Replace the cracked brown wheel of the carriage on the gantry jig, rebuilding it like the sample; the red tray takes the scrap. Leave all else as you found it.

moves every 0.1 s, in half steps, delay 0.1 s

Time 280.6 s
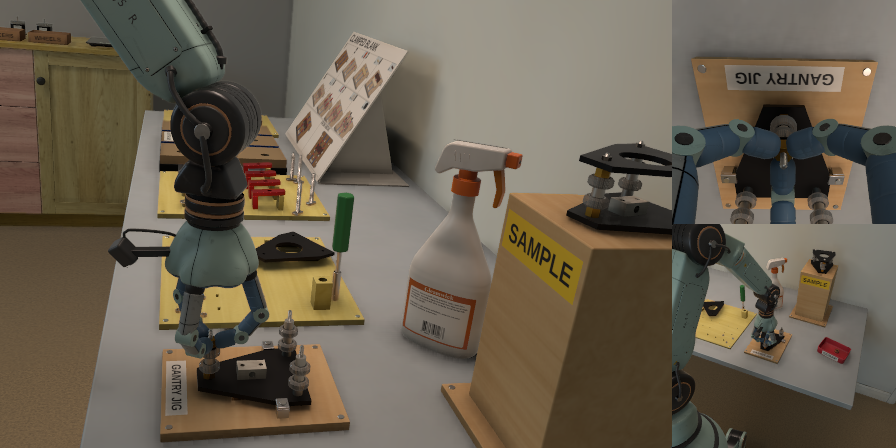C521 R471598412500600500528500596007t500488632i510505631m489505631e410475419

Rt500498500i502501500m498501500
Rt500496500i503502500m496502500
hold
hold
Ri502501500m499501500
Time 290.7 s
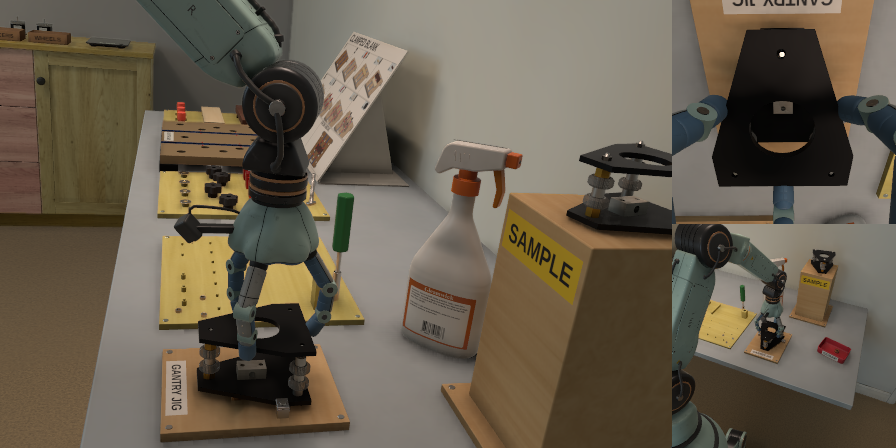C521 R487592416500600500531500595086t500448647i544525646m457525646e416479419

R500510500
R500508500
hold
Rt500520497i475483494m524485495
hold
hold
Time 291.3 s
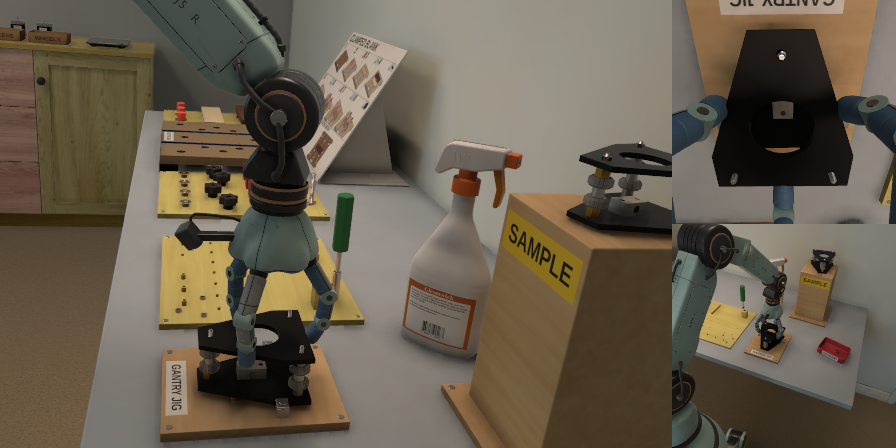C521 R487594416499600500531500595087t500447646i544524646m456525646e418480419

hold
Rt500517498i478486495m521487496
Rt500507499i491494499m509495499
Rt500499500i501500500m499500500
Rt500497500i502501500m498501500
Rt500496500i504502500m496502500
hold
R500502500t500499500i502501500m498501500
Ri502501500m498501500
R500500500t500501500i501501500m499501500
R500490500
R498478500i500501500
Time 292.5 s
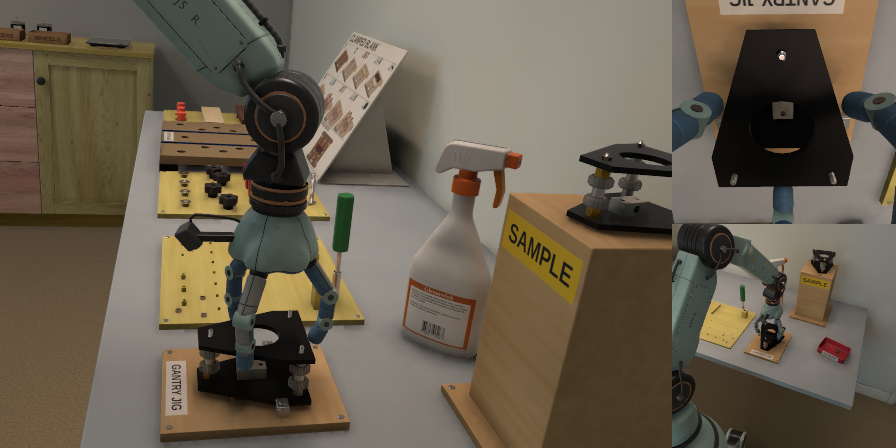C521 R487594416499600500531500595096t500443646i549527646m452527646e418480419

R494466508500494498500m500501500
R489458518500486498500
R477472533500472500500
R468496547500462500500t500504500i497498500m503498500
R466506553500458500500t500512500i489494499m511494499
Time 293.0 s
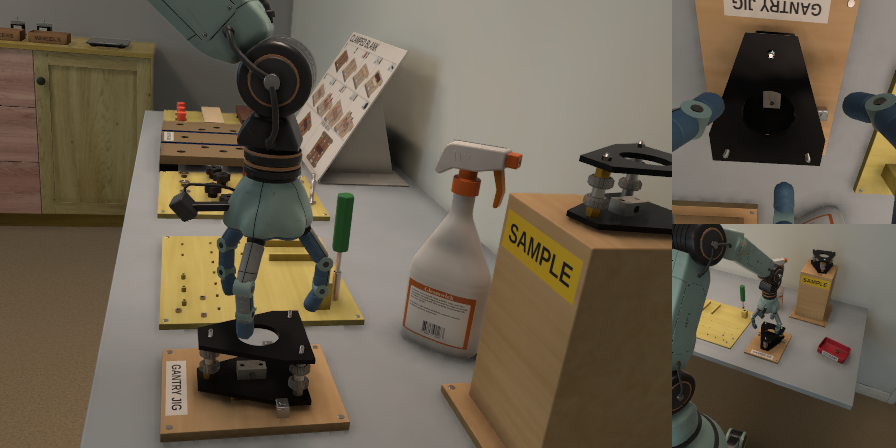C521 R484586420500600500519500598096t500444646i548528646m452528646e412476421

R466506553500456500500
R464508554500456500500t500511498i489494496m511494496
R464510554500456500500t500511492i490494490m511494489
R466516551500458502500t500511489i488494488m511493488
R470524547502462502500t500511488i490494490m510494490
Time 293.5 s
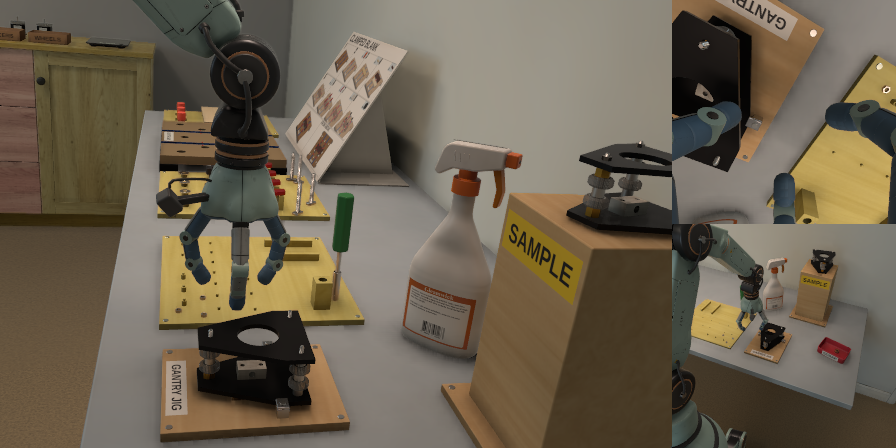C521 R474588435501600500478500598064t500459644i535520642m466520642e406473425

R472534543502464500500t500509493i491495495m509494496
R472540541500466500500i491495498m509495498
R472540541500466500500t500504499i489494499m511494499
R474540539500468500500t500503500i490494500m509495500
R479532533502474500500t500505500i496497500m504498500
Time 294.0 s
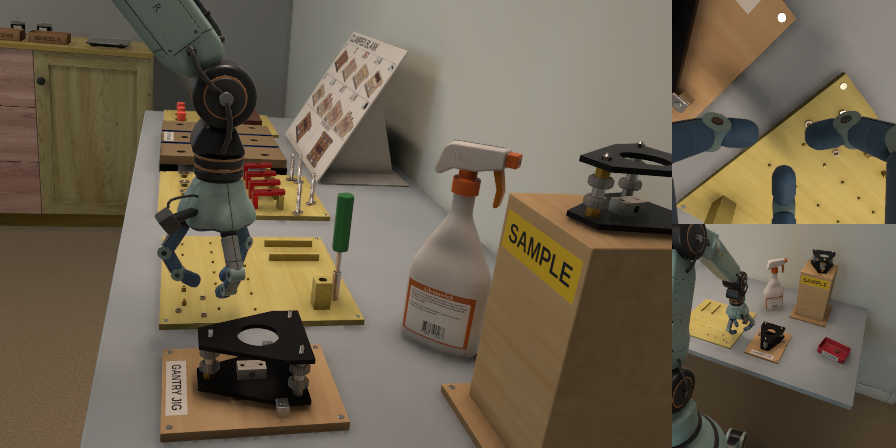C521 R466598447500600500446500584033t500472633i520512633m480511633e407474430

R485522523502482500500t500508500i496498500m503498500
R492512510500490500500t500502499i498499499m502499499
Rt500507496i489494493m511493493
R500500502t500505500i499499500m501499500
hold
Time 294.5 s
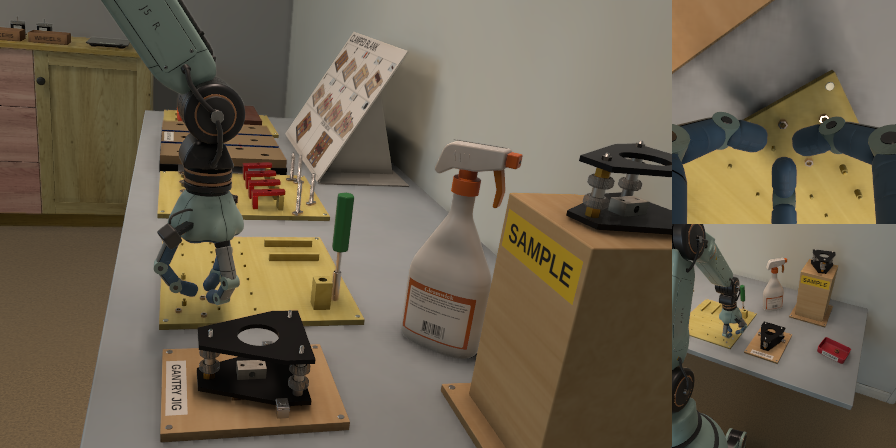C521 R462603452500600500434500575017t500479632i512507631m488507631e408476432

R500500500t500503502
R500508498t500504498i495497497m505497497
R500520498t500501500i501501501m499501501
R502528500m499501501
R502532500
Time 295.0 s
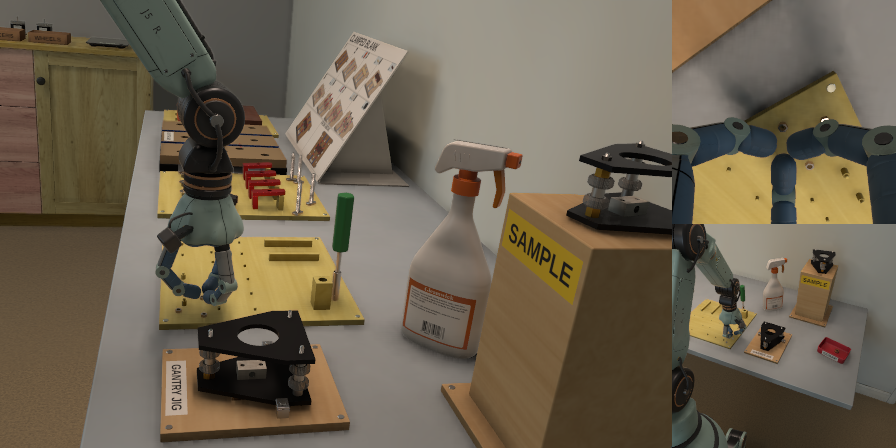C521 R462605452500600500434500575008t500486631i509505631m490505630e410477433

R500528500
R500520498
R500510500
R500504500
hold
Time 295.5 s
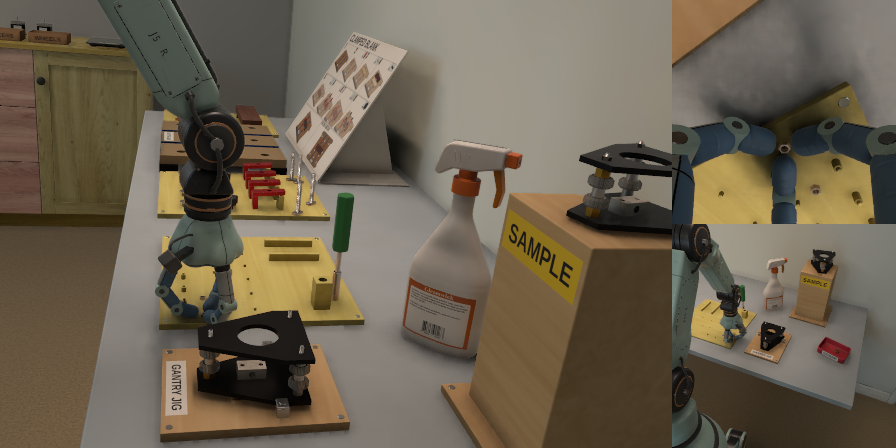C521 R463611452500600500434500575013t500485632i513507633m487507633e413480434

Rt500504500i497498500m503498500
Rt500505500i496497500m504497500
Rt500505500i496497500m504497500
Rt500505500i495497500m505497500
Rt500505500i495498500m505498500
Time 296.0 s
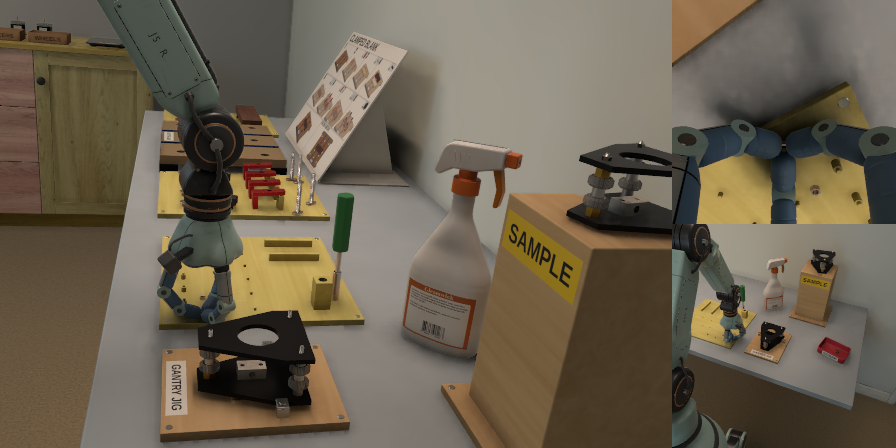C521 R463611452500600500434500575005t500490632i509505633m491505633e413480434

Rt500500499i499500499m501500499
Rt500501498i496498497m504498497
Rt500502497i495497495m505497495
hold
Ri496498497m504498497
Rt500503498i496497497
Rt500504498i495497496m505497496
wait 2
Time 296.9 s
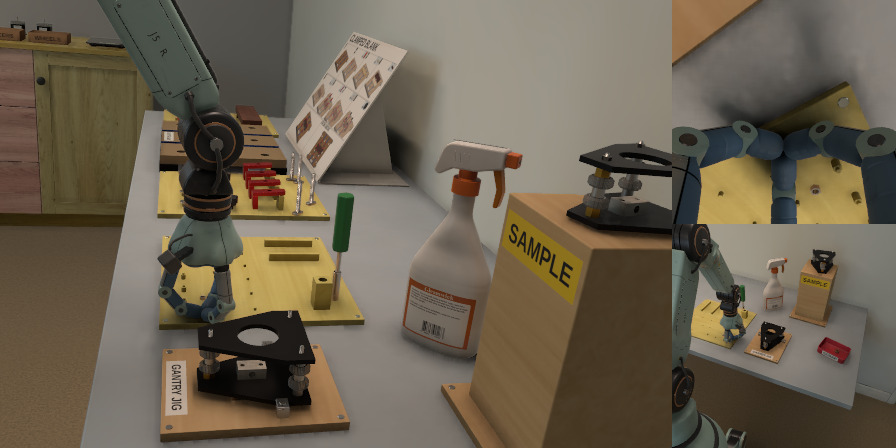C521 R463611452500600500434500575002t500490632i508504632m492504632e413480434

R500494500
R500484500
R506470494
R511460486500498500500
R519464475500494500500
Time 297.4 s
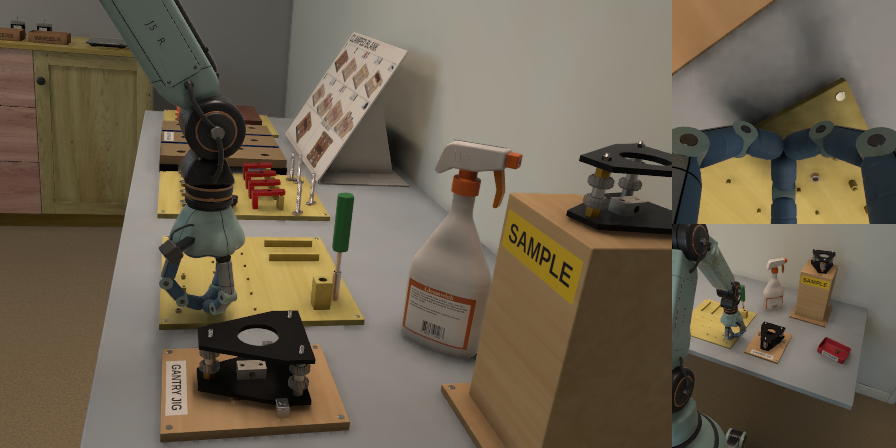C521 R463606451500600500434500575002t500490632i508504632m492504632e411478433

R527472467500490500500
R530474463500490500500
R530476461500490500500
R528476463500488500500
R528476463500488500500
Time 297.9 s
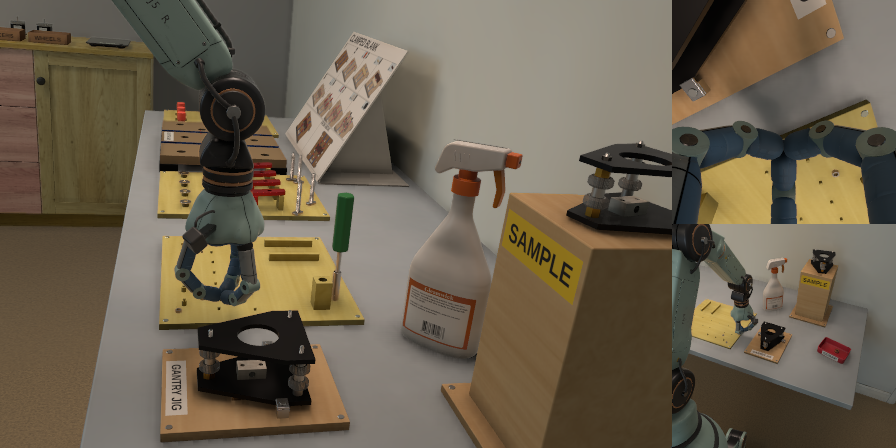C521 R471599441500600500427500568002t500490632i508504632m492504632e410476429

R530476463500490500500
R530478461500490500500
R530482461498490500500
R532484461498490500500
R532488459500488500500
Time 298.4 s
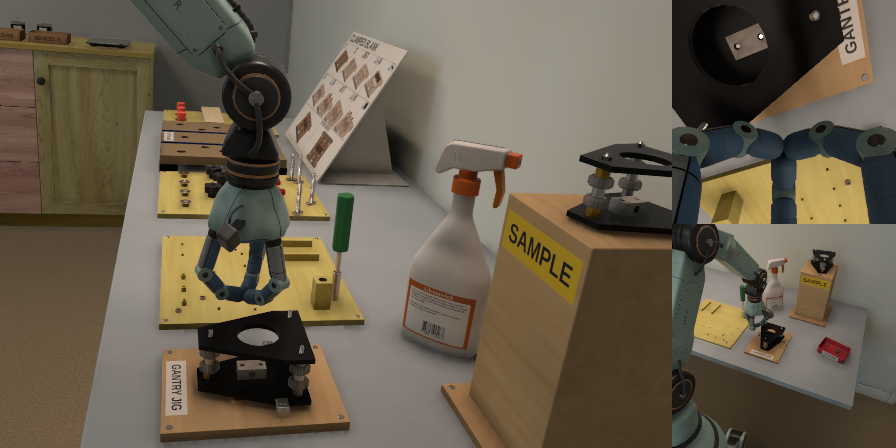C521 R479593431500600500421500561002t500490632i508504632m492504632e411476425

R532490457500488500500
R530490459500490500500
R532490459500488500500
R532490459500488498500
R532490459500488498500
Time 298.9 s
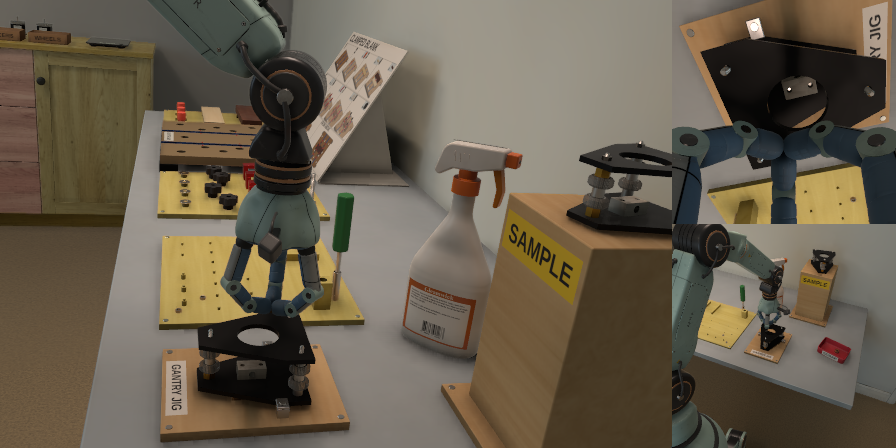C521 R488589419500600501414499551002t500490632i508504632m492504632e416479421

R532490459498490500500
R532490461498490500500
R527492467500490500500
R519494473500492500500
R509496486
